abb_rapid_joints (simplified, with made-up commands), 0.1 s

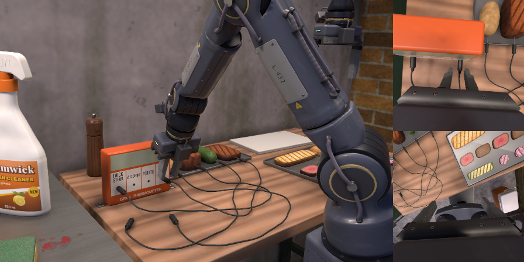R joints -48 25 -3 76 -13 93 45, 377 17 326, 0 0 -100, 0 -100 0, 110. L joints 48 17 22 111 -44 26 20, 443 434 71, 37 12 -92, 30 -95 0, 28. Torso joints 536. Camera -410 639 412, 92 -30 -25, -30 -95 2
T_ROB_R: MoveAbsJ [-47.7,25.2,-3.2,75.7,-12.8,93.4,45.5], v10, fine, tool0;
T_ROB_R: g_MoveTo 110.0;
T_ROB_L: MoveAbsJ [48.0,17.2,22.0,111.0,-43.6,26.1,19.9], v10, fine, tool0;
T_ROB_L: g_MoveTo 27.8;
Set_torso [535.9];

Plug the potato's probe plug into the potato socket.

T_ROB_L: MoveAbsJ [60.1,10.9,28.1,116.7,-31.4,23.6,0.6], v500, fine, tool0;
